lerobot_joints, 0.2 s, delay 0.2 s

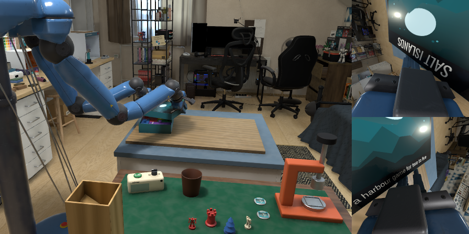R joints -9 31 79 18 -69 -116, 737 -48 105, 59 39 -71, 58 41 71, 18. L joints -24 19 98 -37 -88 -41, 625 120 98, 59 40 -70, -59 -38 -71, 3. Torso joints 617. Base. Camera -129 -1313 592, 51 79 -33, 84 -54 2
{"right_j1.pos": -8.8, "right_j2.pos": 31.3, "right_j3.pos": 78.5, "right_j4.pos": 18.4, "right_j5.pos": -68.6, "right_j6.pos": -116.0, "right_grip.pos": 20, "left_j1.pos": -24.0, "left_j2.pos": 18.5, "left_j3.pos": 97.6, "left_j4.pos": -37.0, "left_j5.pos": -88.2, "left_j6.pos": -41.0, "left_grip.pos": 3, "t1.pos": 616.7, "forward.pos": 0.0, "left.pos": 0.0, "turn_left.pos": 0.0}

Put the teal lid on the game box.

{"right_j1.pos": -6.4, "right_j2.pos": 29.2, "right_j3.pos": 81.9, "right_j4.pos": 29.2, "right_j5.pos": -76.6, "right_j6.pos": -130.6, "right_grip.pos": 19, "left_j1.pos": -33.8, "left_j2.pos": 17.4, "left_j3.pos": 99.1, "left_j4.pos": -46.5, "left_j5.pos": -103.2, "left_j6.pos": -24.3, "left_grip.pos": 7, "t1.pos": 616.8, "forward.pos": 0.0, "left.pos": -0.1, "turn_left.pos": 0.0}
